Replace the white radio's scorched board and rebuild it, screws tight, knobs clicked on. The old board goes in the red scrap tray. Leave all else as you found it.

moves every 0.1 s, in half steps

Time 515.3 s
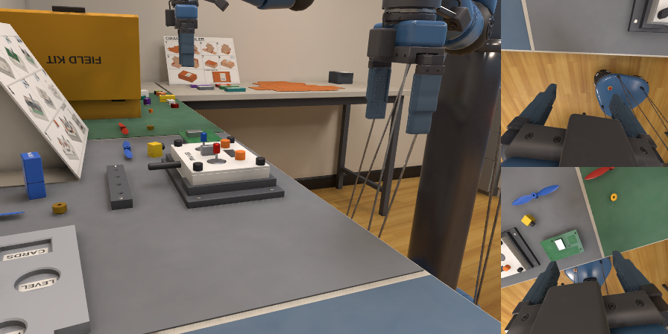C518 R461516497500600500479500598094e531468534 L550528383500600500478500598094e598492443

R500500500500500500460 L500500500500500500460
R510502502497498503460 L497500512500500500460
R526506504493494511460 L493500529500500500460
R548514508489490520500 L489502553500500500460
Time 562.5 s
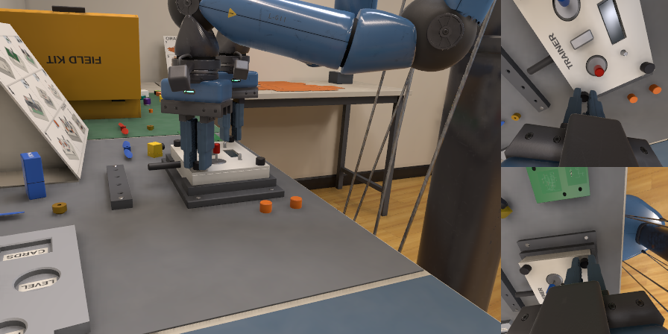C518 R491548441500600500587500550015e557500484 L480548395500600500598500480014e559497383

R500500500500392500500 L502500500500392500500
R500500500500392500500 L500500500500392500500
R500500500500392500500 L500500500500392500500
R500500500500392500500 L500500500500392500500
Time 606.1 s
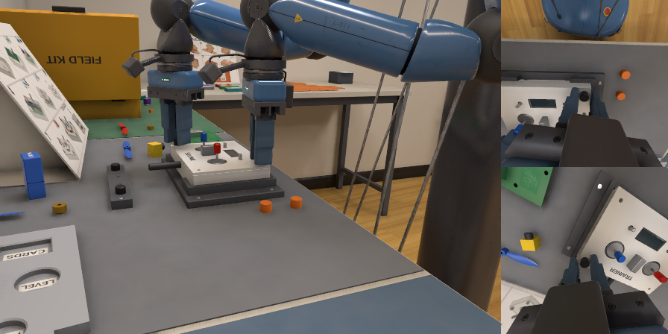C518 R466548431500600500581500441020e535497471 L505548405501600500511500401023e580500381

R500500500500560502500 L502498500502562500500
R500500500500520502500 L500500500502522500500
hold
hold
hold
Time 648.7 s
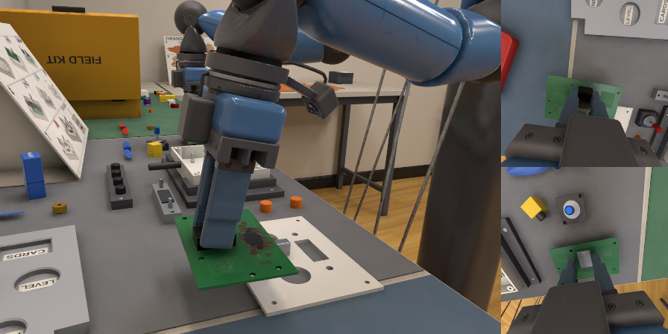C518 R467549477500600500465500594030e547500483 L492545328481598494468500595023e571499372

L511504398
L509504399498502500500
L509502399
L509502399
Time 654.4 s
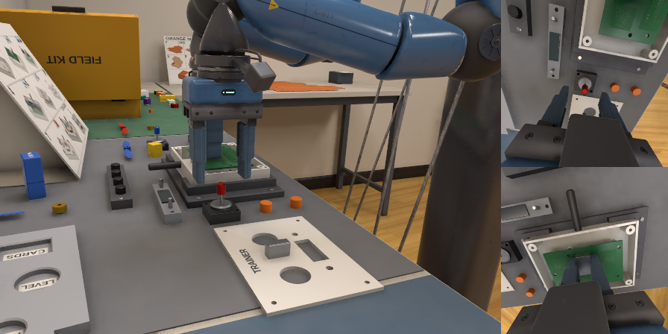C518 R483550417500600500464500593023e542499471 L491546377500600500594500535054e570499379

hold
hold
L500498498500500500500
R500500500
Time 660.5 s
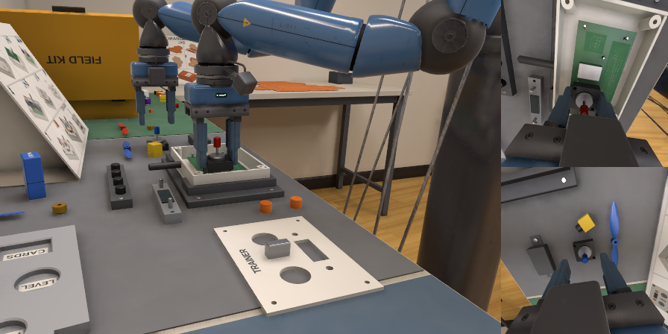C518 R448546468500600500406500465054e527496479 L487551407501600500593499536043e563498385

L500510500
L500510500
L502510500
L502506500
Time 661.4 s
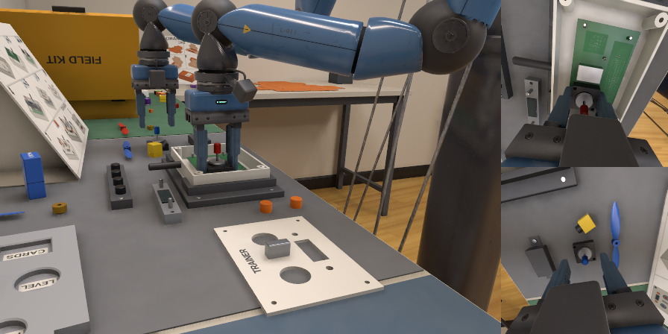C518 R448549468500600500406500465054e527496479 L487554407501600500593499536043e563498385

R500544500
R500548500
R500542500
R500530500
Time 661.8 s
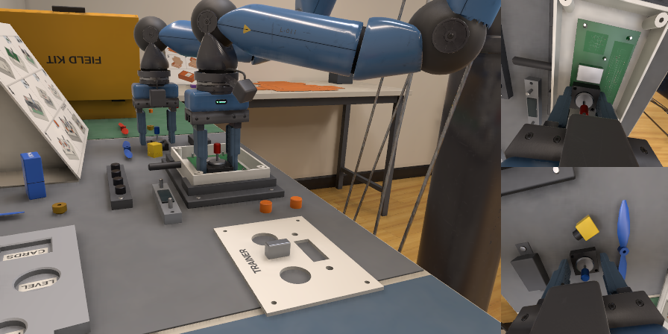C518 R448559468500600500406500465054e527496479 L487554407501600500593499536043e563498385

R500516500
hold
hold
R500498500500500500460 L500502500500500500511
R500500500500500500460
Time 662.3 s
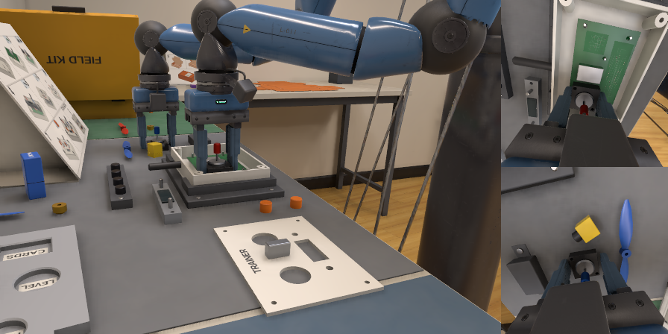C518 R448560468500600500406500465054e527496479 L487554407501600500593499536043e563498385

R500500500500500500460
hold
hold
R500500500500500500460
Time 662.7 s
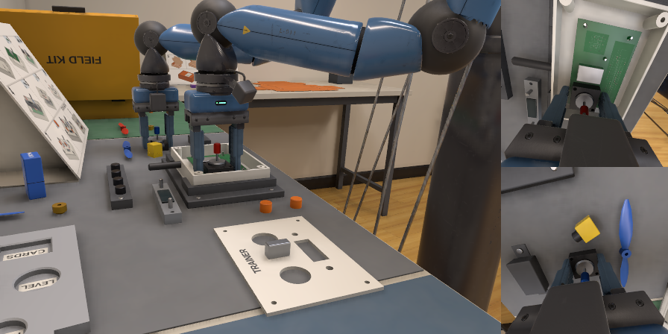C518 R448560468500600500406500465043e527496479 L487554407501600500593499536054e563498385

R502500500500500500490
R502500500500500500490
R500500500500500500490
hold
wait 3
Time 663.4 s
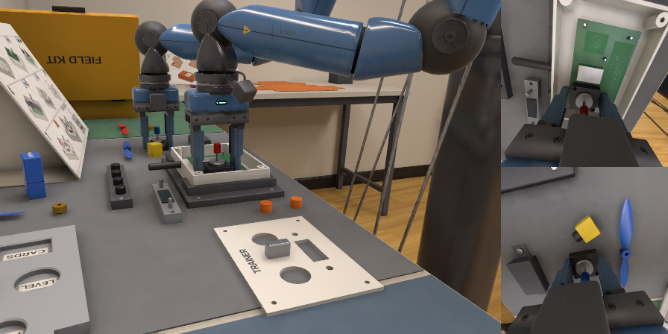C518 R448560468500600500406500465043e527496479 L487554407501600500593499536054e563498385

R500484498 L500482500
R503466497 L500464500
R512452486 L502456500
R524446471 L502450500
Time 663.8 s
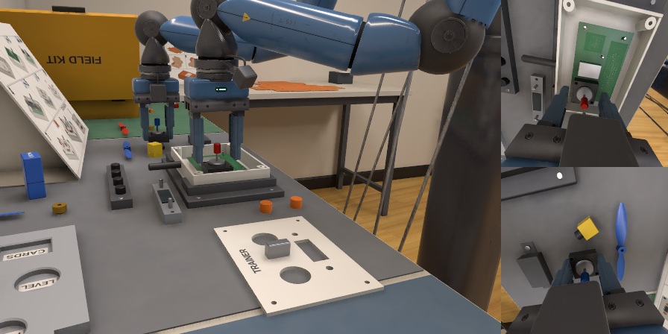C518 R449553467500600500406500465043e528496479 L487547407501600500593499536054e563498385

R537458450 L499446498
R550474434 L496450493500494500540
R555484427 L488464483500470500500
R556488425 L480480474500442500500
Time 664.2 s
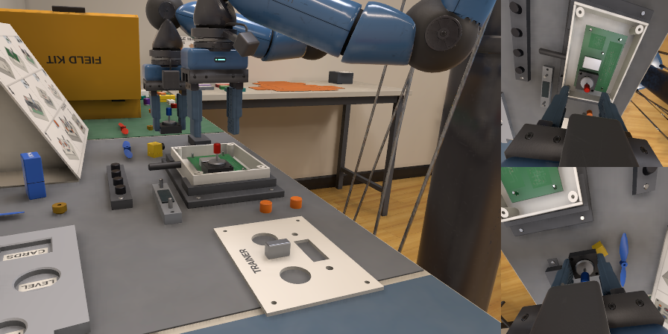C518 R459546453500600500406500465043e535498477 L485537406500600500589500546054e560497385

R556490425 L470496464500418500500
R556490425 L464508454500404500500
R556490425498498500500 L461512451500400500500
R553492429 L461512451498398500500
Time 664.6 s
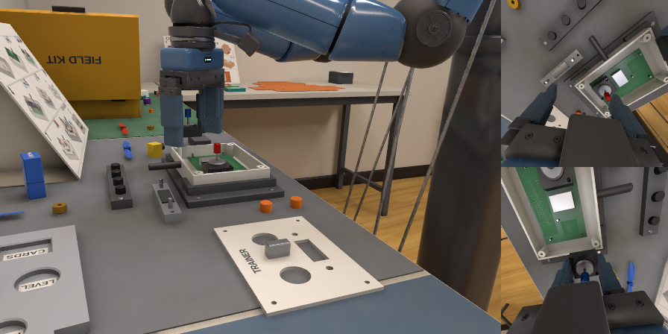C518 R472544437500600500407500464043e541499475 L478538396500600501539499592094e555496384

R543506443 L466516456498398500500
R531520458 L469522461500404502500
R518528478 L477530469500430500500
R506528491 L483538477500460500500
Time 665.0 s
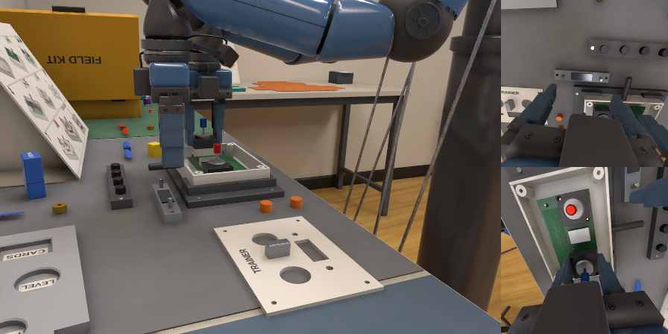C518 R479548427500600500407500464043e543499474 L471543387500600500472500596094e550494382

R500516498 L489540487500482502500
R500504500 L495534495
L500520498
hold
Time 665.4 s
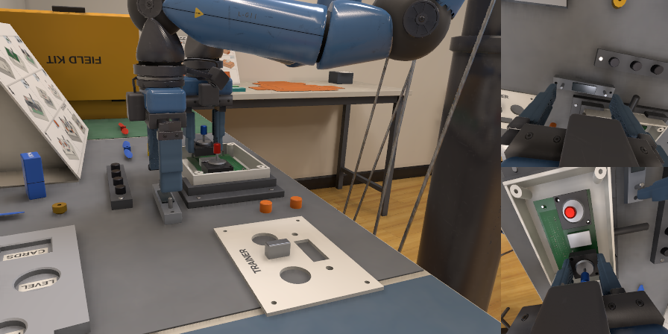C518 R479550427500600499407500464043e543499474 L469550385500600500464500593094e549494381

hold
hold
hold
R500504500
R500508500
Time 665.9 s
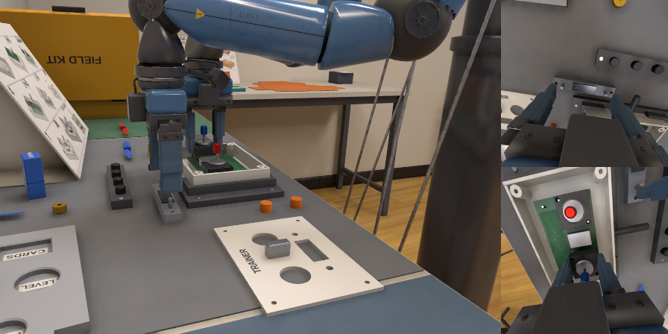C518 R479551427500600500407500464043e543499474 L469550385500600500464500593094e549494381

R500510500
R500510500
R500512500
R500510500
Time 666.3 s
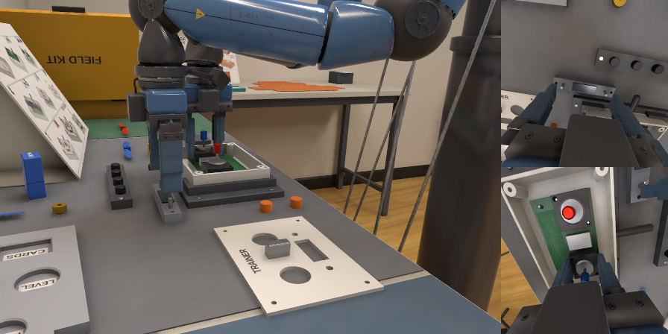C518 R479553427500600500407500464043e543499474 L469550385500600500464500593094e549494381

hold
R500502500
hold
hold
L498514500
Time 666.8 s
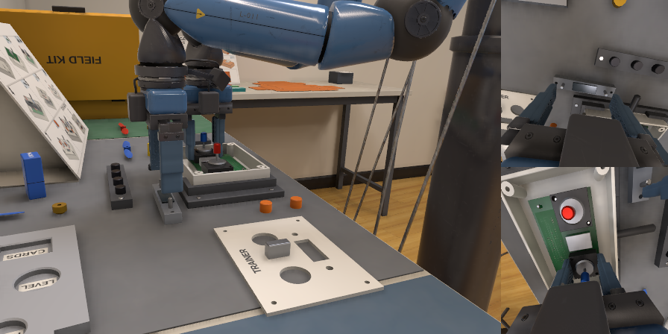C518 R479554427500600500407500464043e543499474 L469551385500600500464500593094e549494381

L498526500500502498500
L498528500
R500502500498500500500 L500524500
L500514500
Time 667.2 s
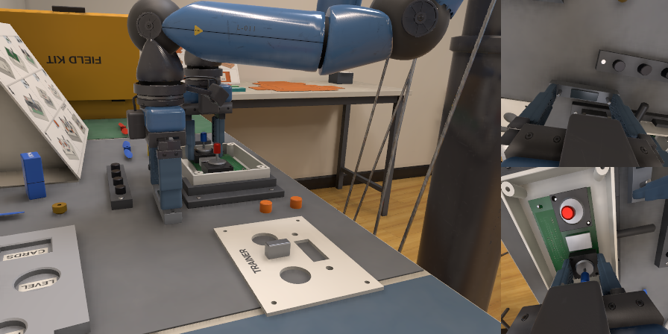C518 R479553427500600499407500464043e543499474 L469557385501600500465500594094e549493381

hold
hold
R500502500500500500511 L500498500500500502460
L500498500500500500460
L500500500500500500460
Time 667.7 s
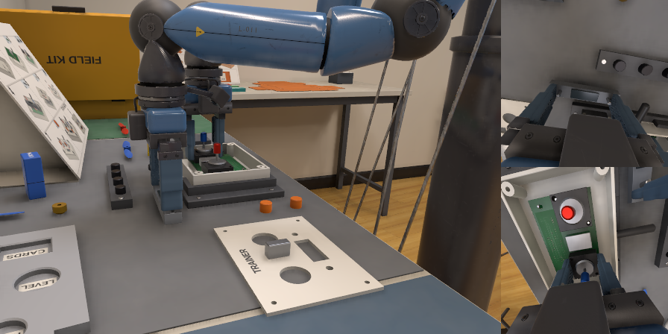C518 R479554427500600500407500464047e543499474 L469557385500600500465500594090e549494381

L500500500500500500460
L500500500500500500490
L500500500500500500490
L500500500500500500490
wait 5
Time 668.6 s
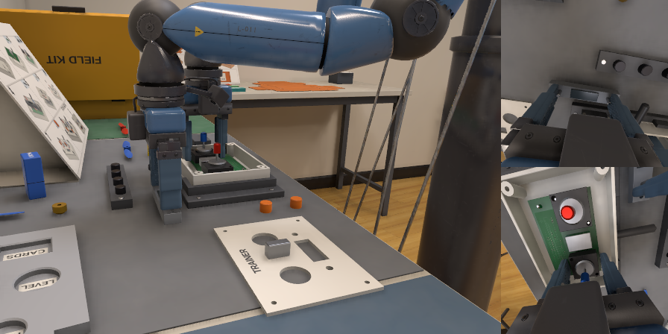C518 R479554427500600499407500464054e543499474 L469557385500600500465500594089e549493381

R500482500
R500466500 L500498500
R500456500 L501482502
R502450500 L503462505
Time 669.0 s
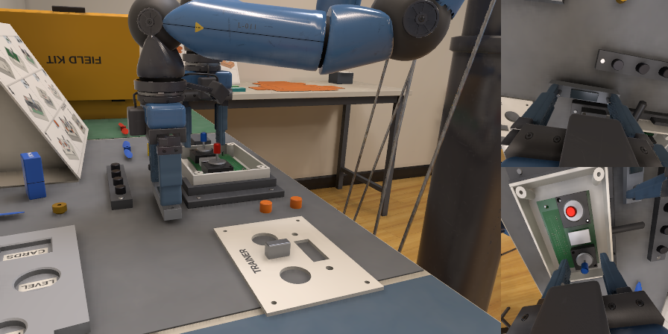C518 R479546427500600499407500464054e543499474 L469554386500600500465500594089e549494381

R503448503 L514444520
R504450507500504500500 L527434540
R511464521500522502500 L541442560
R521484538499544506500 L549456574
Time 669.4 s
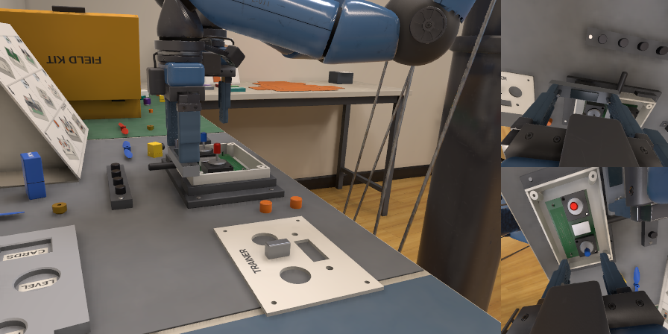C518 R481537430499600499403498475054e544499474 L476541396500600500465500594089e553495383

R535506558496566509500 L554464582500498498500
R544522573493582511500 L553466584
R546528580491590510500 L554478582
R547528582487592509500 L551494577
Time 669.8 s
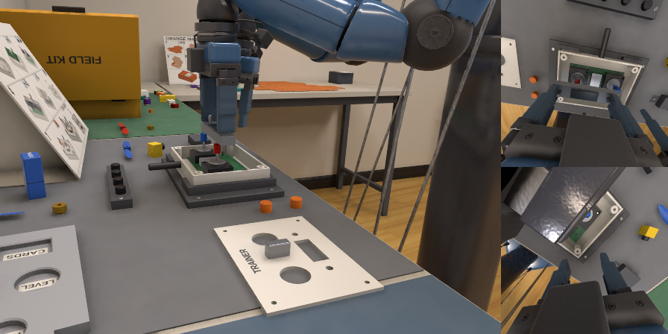C518 R490542446489599496408491538054e561500486 L488535414500600500464500593089e560497387

R547528582485592509500 L539524557
R548526580485590509500 L524548537
R543524575483584508500 L512552519
R539522566483576508500 L504540507
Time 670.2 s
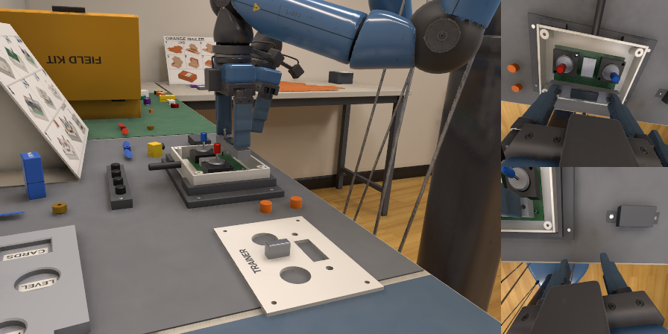C518 R500547464480598494452496588054e584495495 L493545421501600500464500593089e564498388

R529518549486556505500 L502522500
R519512532491536502500
R508504517496518501500 L498500500
R503500505 L498500500
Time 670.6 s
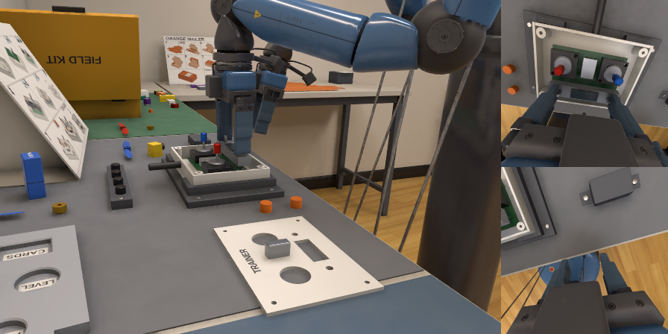C518 R504549470476597493474501597054e595491493 L493546421501600500464500593089e565498388

R500500500
hold
hold
L500504500
L500508500
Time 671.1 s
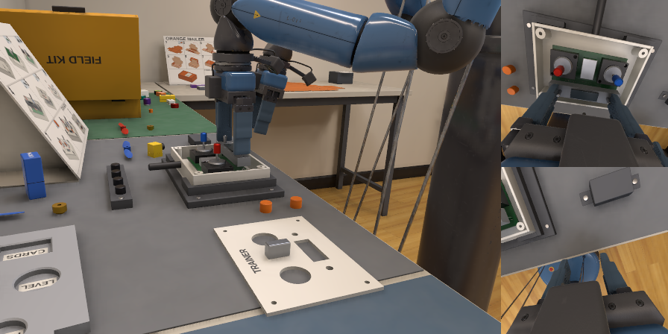C518 R504549470476597493474500597054e595491493 L493547421501600500464500593089e564498388

L500510500
L500510500
L500510500
L502510500
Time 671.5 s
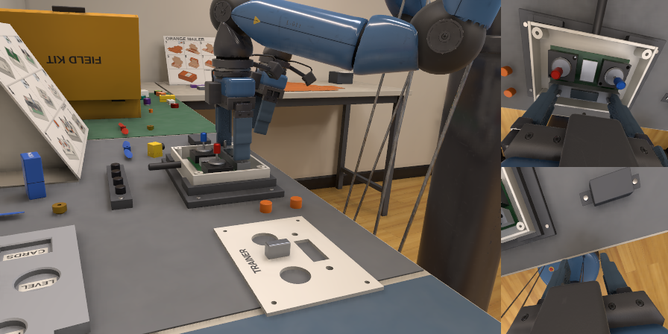C518 R504549470476597493474500597054e595491493 L493549421501600500464500593089e565498388

L502506500
hold
hold
L500500500500500500510
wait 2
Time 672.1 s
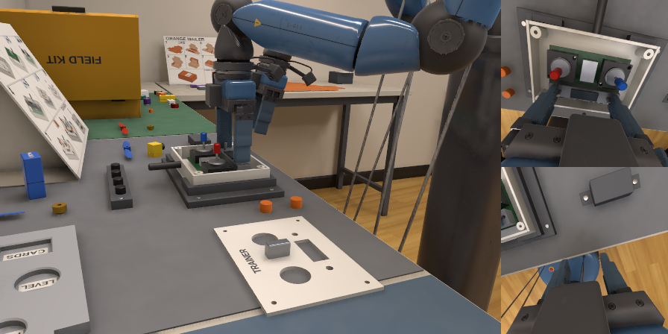C518 R504549470476597493474500597054e595491493 L493550421500600500464500593089e565498388

hold
hold
L500500500
L500494500
L500478500
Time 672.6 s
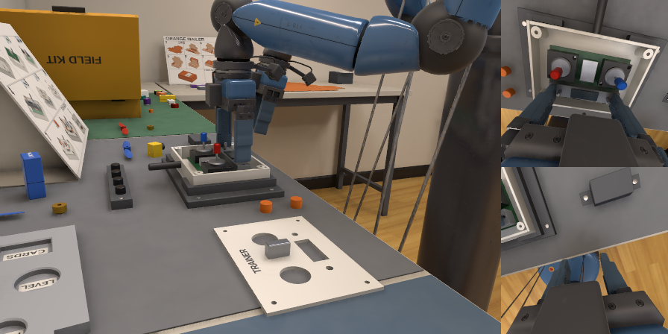C518 R504549470476597493474500597054e595491493 L493549421500600500464500593094e565498388

L501464494500500500460
L504458483500500500460
L507466463500500500460
L514488436
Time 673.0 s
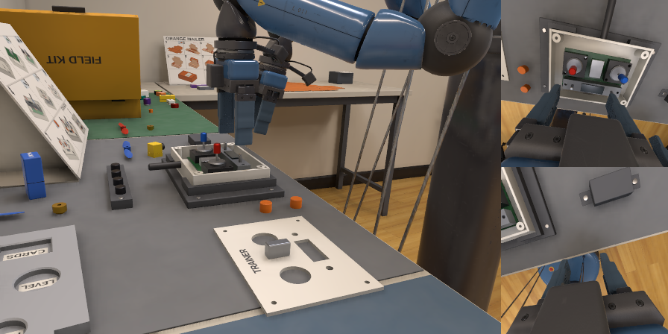C518 R504549470476597493474500597054e595491493 L494541415500600501465499593074e566498387

L519508416500500500460
L521516406498500500460
L521516400498500500473
L521516400
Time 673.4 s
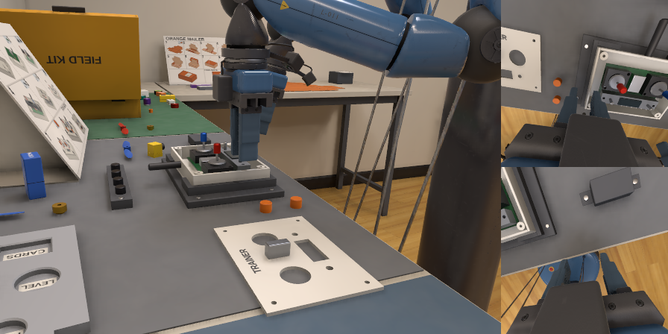C518 R504549470476597493474500597054e595491493 L498544396500600501464500593026e575500381

L522516403
L522516403
L521516400
L521518400
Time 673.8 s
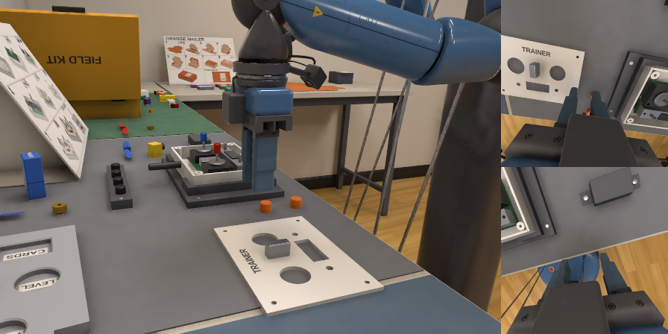C518 R504549470476597493474500597054e595491493 L503548374500600501464499593026e582500379

L521518402
L521516406
L519514418
L513510441
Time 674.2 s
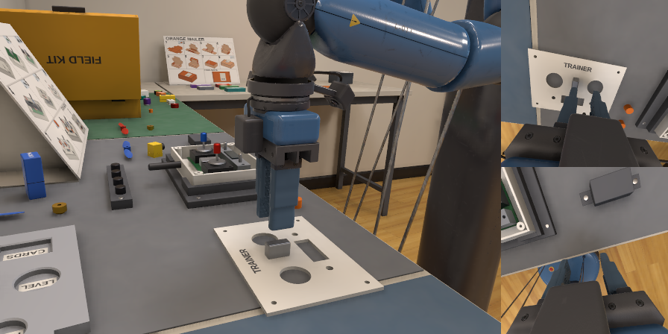C518 R504549470476597493474500597054e595491493 L508552353500600501464499593026e583501379

L507506465
L502502484
hold
hold
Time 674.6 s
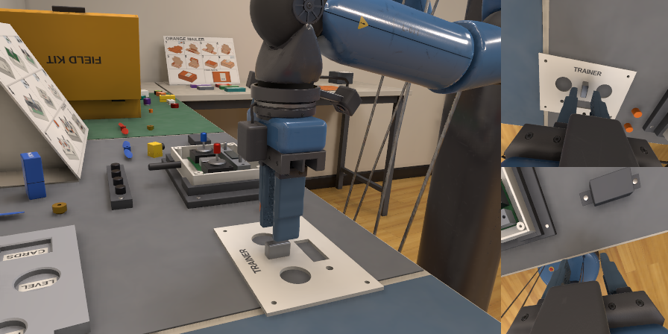C518 R504549470476597493474500597054e595491493 L509552349500600500465500593026e582500379

L498512500
L499526498500502502500
L500532498
L500528500
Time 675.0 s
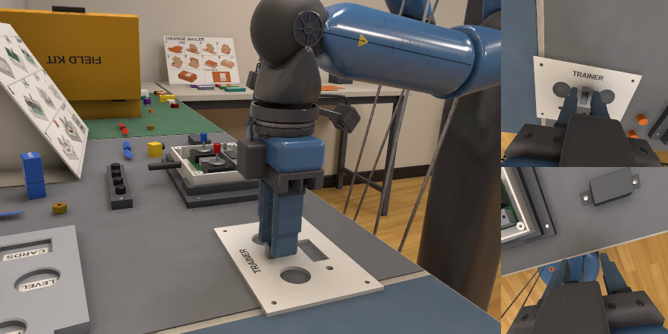C518 R504549470476597493474500597054e595491493 L508558349500600500465500594026e583501379

L500516500
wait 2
L502498500500500500474
hold
L500500500
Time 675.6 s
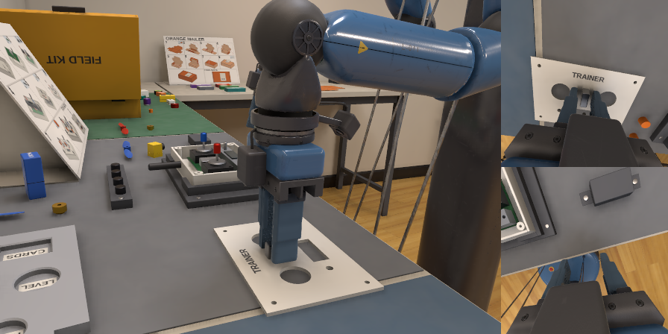C518 R504549470476597493474500597054e595491493 L508559349500600500465500594026e583501379

hold
hold
hold
hold
hold
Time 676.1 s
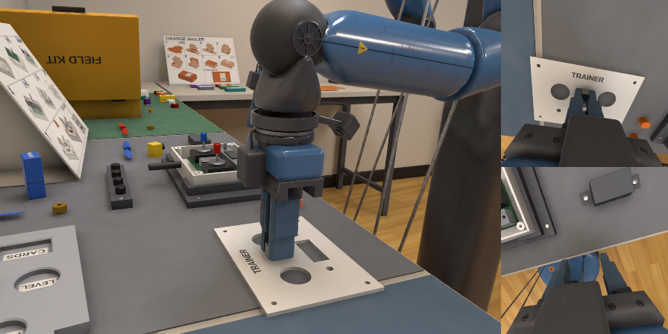C518 R504549470476597493474500597054e595491493 L508559349500600500465500594011e583501379

L500480502
L499458506
L493436519
L486424538
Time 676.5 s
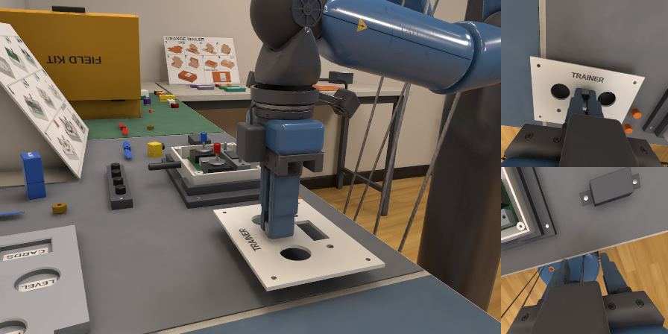C518 R504549470476597493474500597054e595491493 L508551351499600500465500594011e583501379

L476434564
L466454584
L462472594
L463482598500498498500
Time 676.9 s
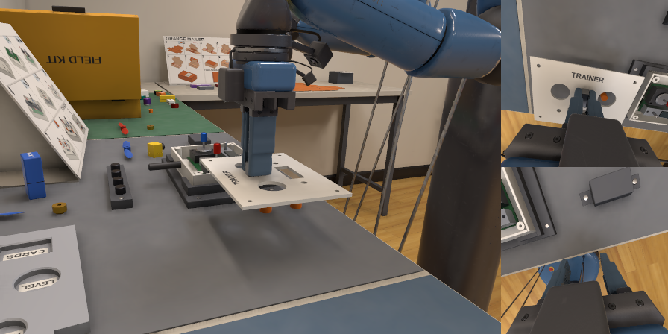C518 R504549470476597493474500597054e595491493 L501540368500600499465501594011e578500379

L463484600
L461484599
L461484597
L463484600
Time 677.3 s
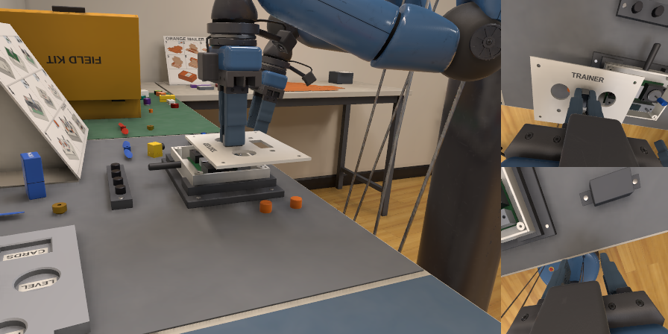C518 R504549470476597493474500597054e595491493 L493536390500600499465501593011e569499381

L463484600502498500500
L461486597
L466494586
L472506569
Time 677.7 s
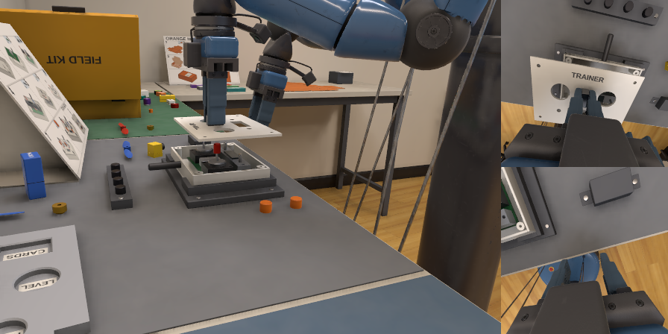C518 R504549470476597493474500597054e595491493 L485534411500600499464501593011e558496388

L483526541
L493542519
L499542506
L500534500
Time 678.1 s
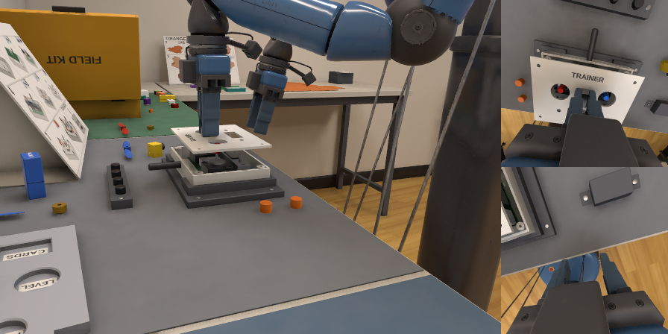C518 R504549470476597493474500597054e595491493 L482541417500600500464500593011e556496390

L500518498
hold
L500500500
hold
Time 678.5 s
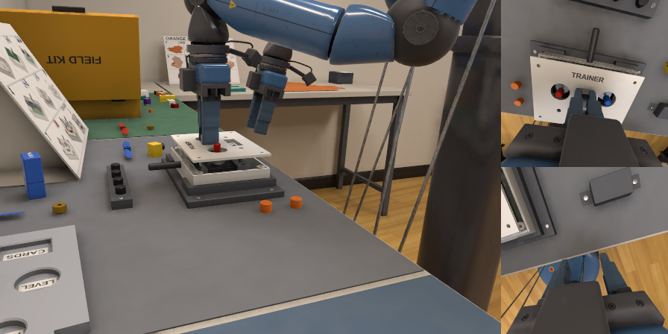C518 R504549470476597493474500597054e595491493 L482544417500600500464500593011e557496389

L500500500
L500504500
L500508500500500502500
L500510500
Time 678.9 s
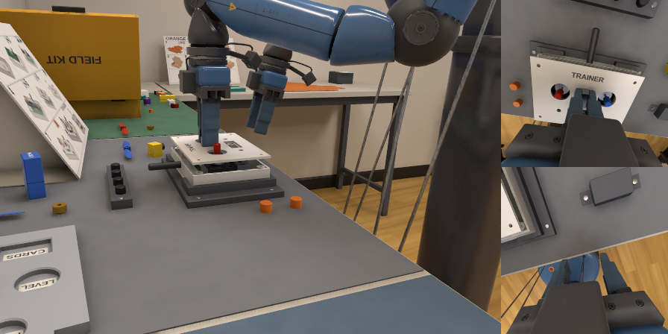C518 R504549470476597493474500597054e595491493 L482545417500600500464500593011e557496389

L500510500
L500510500
L500510500
L500510500
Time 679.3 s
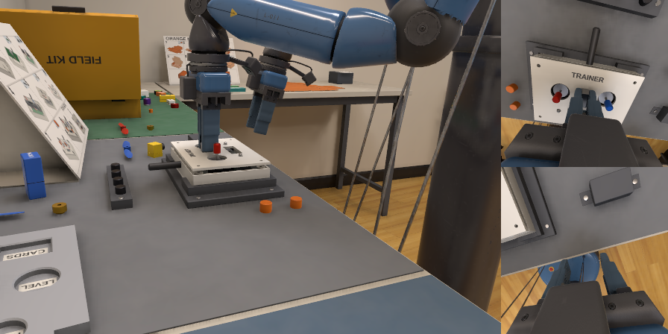C518 R504549470476597493474500597054e595491493 L482547417499600500464500593011e557496389

L500508500
L500506500
hold
hold
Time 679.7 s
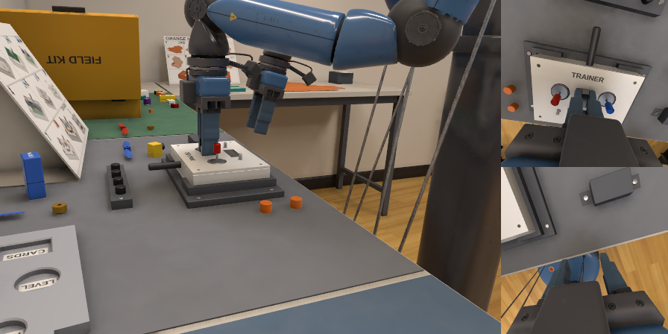C518 R504549470476597493474500597054e595491493 L482549417500600500464500593011e557496389

L500502500500500500515
hold
hold
hold
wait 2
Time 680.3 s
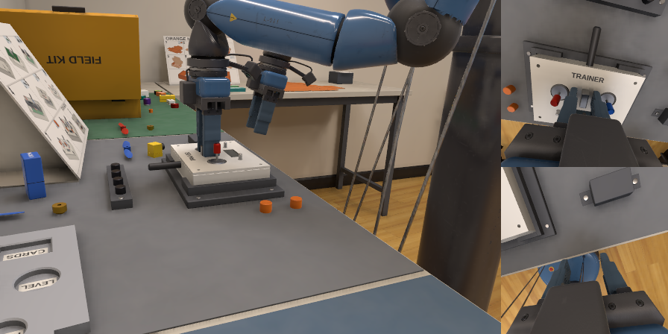C518 R504549470476597493474500597054e595491493 L482549417500600500464500593026e557496389

L500494500
L502480500
L499468498
L493462496500498500500
